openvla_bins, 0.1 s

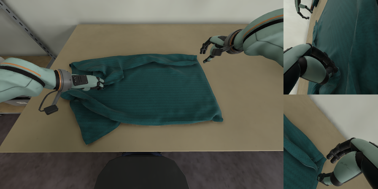R 274 -168 414, 0 33 94, 0 -94 33, 35, tips 12 15 105, 17 63 105, 3 64 105. L -180 -27 397, 0 18 98, -94 34 -6, 0, tips 11 -47 96, 17 -38 98, 4 -37 95. Base. Head 0 40. Camera 360, 0 -49 -87

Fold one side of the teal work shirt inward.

128 128 128 128 128 128 113 128 128 128 128 128 128 128 128 128 128 128 123 125 128 127 93 128 128 128 128 128 128 128 128 128 128 128 128 128 128
